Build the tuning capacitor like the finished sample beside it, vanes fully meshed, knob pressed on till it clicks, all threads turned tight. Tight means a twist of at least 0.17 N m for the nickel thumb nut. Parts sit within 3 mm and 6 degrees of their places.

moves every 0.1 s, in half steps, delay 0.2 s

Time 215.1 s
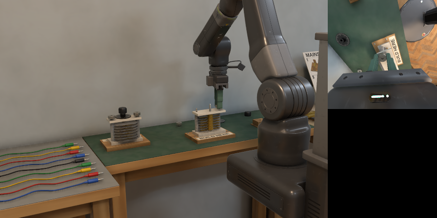C514 R545597630500600500503500400023e557468571

hold
hold
R500498500500504500500
hold
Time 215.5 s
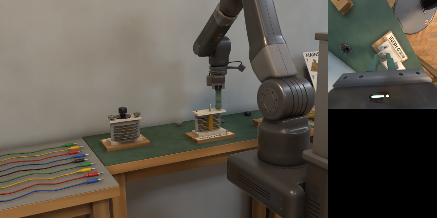C514 R545597630500600500485500401023e557468571

hold
R500498500500502500513
hold
hold
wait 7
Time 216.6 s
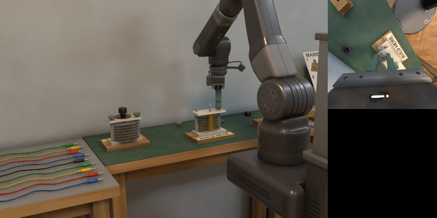C514 R545597631500600500484500401034e557468571

R501498498500498500500
R501484498500482500500
R501468498500462500500
R501454498500444500500
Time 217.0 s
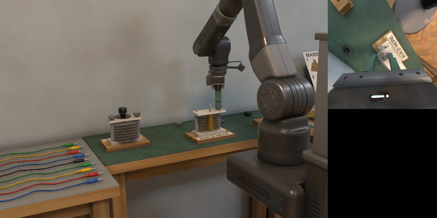C514 R545596631500600500486500401036e557468570

R496448501500432500504
R480458516499426502500
R463476530500424500500
R450492542500424500500
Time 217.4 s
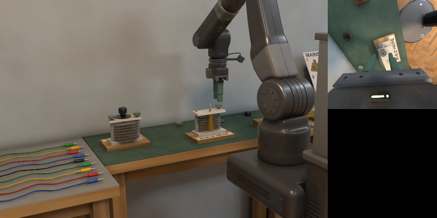C514 R544587631500600500529500404036e559466565

R442498546500424500500
R442500548500424500500
R442498548500424500500
R442500548500426500500
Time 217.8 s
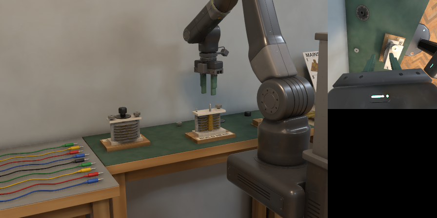C514 R533585641500600500576500434040e553470572

R442502548499426502500
R442512546501424503500
R442526546502424501500
R448550542500432500500
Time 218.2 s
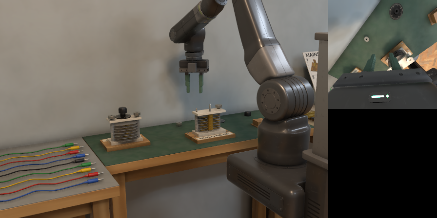C514 R520586651500600499599500484040e546476580

R456572538500442500500
R468588527501458503500
R480592515501472503500
R492580506502486501500
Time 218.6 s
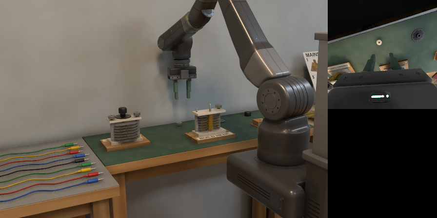C514 R510598660501600500595500531040e536488591

R497562501
R503532499
R503510499
R503498499500500500500
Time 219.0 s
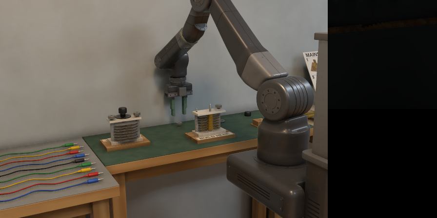C514 R508614662500600500592500540040e532495596

hold
R503502499
R501520496
R501538496
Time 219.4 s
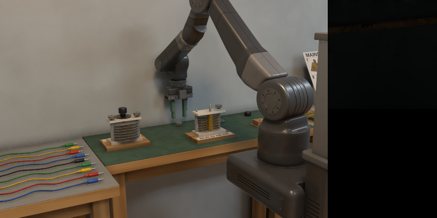C514 R508615662500600500592500540040e532495596

R501540496
R503532499
R503516499
hold
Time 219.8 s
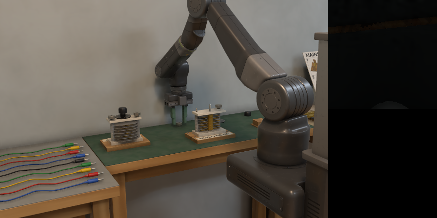C514 R508622661500600500592500540040e530499599

hold
R501498498500500500460
hold
hold
hold
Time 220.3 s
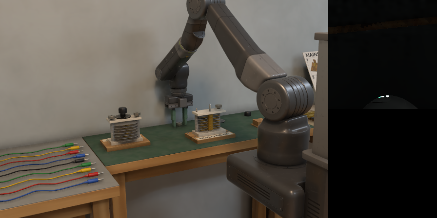C514 R508623661500600500592500540040e530499599

hold
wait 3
R503474499
R501446498
R501420496
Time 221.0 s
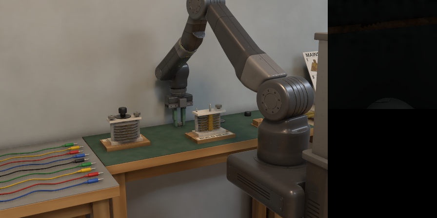C514 R508623661500600500592500540023e531498598

R502406494
R506400487500498500500
R510402476500494500500
R516412457500490500500
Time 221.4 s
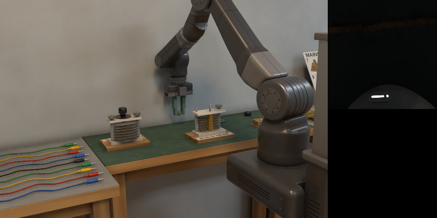C514 R508603660500600500592500540023e536488591

R523424442498488499500
R529446425498484499500
R533468414500482500500
R535484406500480500500
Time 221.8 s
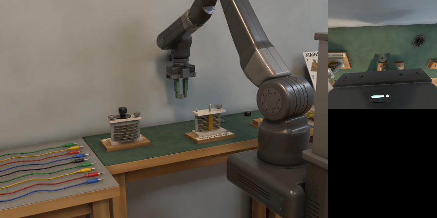C514 R512588651500600500588500547023e543476578

R538494405500480500500
R534498410498480499500
R531502420498482499500
R523512442498488499500
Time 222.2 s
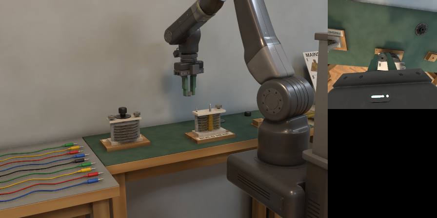C514 R519585631500600501581500559023e550468564

R513522466500492500500
R505530485
R502530494
R503518499
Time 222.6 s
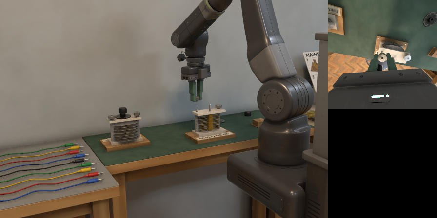C514 R523590621500600500575500566023e551466561

hold
hold
hold
R500504500
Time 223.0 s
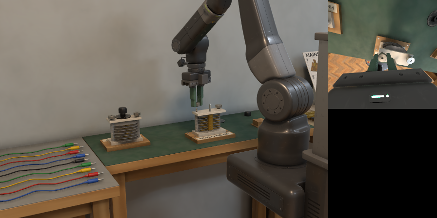C514 R523592621500600500575500566023e550467562

R500510500
R501512498
R503512499
R503508499
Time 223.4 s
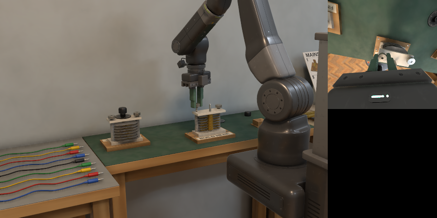C514 R523594621500600500575500566023e549467563

R501504498
hold
hold
R503500499500454500500
